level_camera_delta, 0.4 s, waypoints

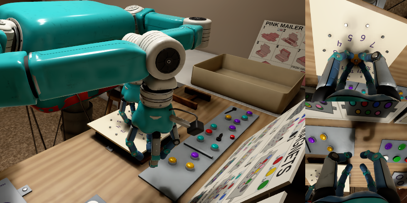R 17 323 389, 0 100 1, -99 0 -13, 31, tips 0 -22 123, 22 0 123, 0 22 123, -22 0 123. L -26 368 592, 1 100 0, -36 0 93, 19, tips 0 16 122, 16 0 122, 0 -16 122, -16 0 122. Base. Camera 419, 3 46 89, 100 -6 0

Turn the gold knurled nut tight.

R500500500500500500501i500500500m500500500r499500501 L500499500501607501485t500487493i481500490m500519489r519500490 B500500500
